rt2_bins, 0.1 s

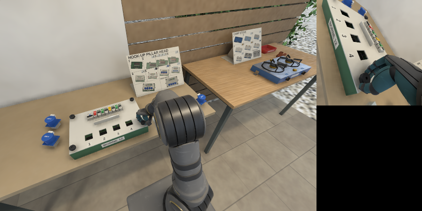R 471 2 80, 0 0 -100, 87 49 0, 24, tips 13 20 104, 18 57 106, 3 55 106. Base. Camera 14 124 665, 64 -30 -70, -43 -90 0

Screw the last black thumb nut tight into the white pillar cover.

0 128 128 128 128 128 106 230 128 134 127 128 124 127 128 129 127 128 128 128
